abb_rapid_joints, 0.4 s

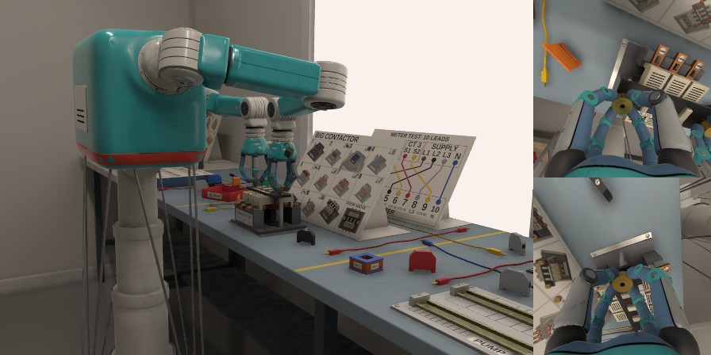R joints 78 29 -83 99 80 -79 -32, 391 -48 130, 0 0 -100, -48 87 1, 21, tips 0 -16 123, 17 0 123, 0 18 123, -17 0 123. L joints 65 36 -72 109 -109 89 61, 382 104 130, 1 0 -100, 92 -38 1, 22, tips 0 18 123, 18 0 123, 0 -17 122, -17 0 123. Torso joints 543. Base. Camera -297 -1329 381, 44 88 -15, 89 -45 0
T_ROB_R: MoveAbsJ [77.7,28.6,-83.2,99.5,79.6,-78.8,-32.2], vmax, fine, tool0;
T_ROB_R: g_MoveTo 20.8;
T_ROB_R: Set_thumb [0.0,-16.3,123.3];
T_ROB_R: Set_index [17.4,0.0,122.7];
T_ROB_R: Set_middle [0.0,17.8,123.1];
T_ROB_R: Set_ring [-17.0,0.0,122.6];
T_ROB_L: MoveAbsJ [65.4,36.5,-72.0,109.2,-108.6,88.6,61.2], vmax, fine, tool0;
T_ROB_L: g_MoveTo 21.8;
T_ROB_L: Set_thumb [0.0,18.1,122.9];
T_ROB_L: Set_index [17.7,0.0,123.1];
T_ROB_L: Set_middle [0.0,-17.1,122.4];
T_ROB_L: Set_ring [-17.5,0.0,122.6];
Set_torso [542.7];
Set_base [0.0,0.0,0.0];

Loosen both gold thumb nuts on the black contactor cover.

T_ROB_R: MoveAbsJ [80.4,28.9,-86.2,99.7,81.4,-75.7,-82.9], vmax, fine, tool0;
T_ROB_R: g_MoveTo 6.0;
T_ROB_R: Set_thumb [0.0,-4.0,117.4];
T_ROB_R: Set_index [2.6,0.0,115.5];
T_ROB_R: Set_middle [0.0,0.9,114.7];
T_ROB_R: Set_ring [-1.2,0.0,114.7];
T_ROB_L: MoveAbsJ [60.7,34.5,-66.3,108.8,-111.6,93.8,110.9], vmax, fine, tool0;
T_ROB_L: g_MoveTo 6.5;
T_ROB_L: Set_thumb [0.0,7.1,117.9];
T_ROB_L: Set_index [1.7,1.0,115.1];
T_ROB_L: Set_middle [0.0,-3.2,115.4];
T_ROB_L: Set_ring [-3.5,1.0,115.6];
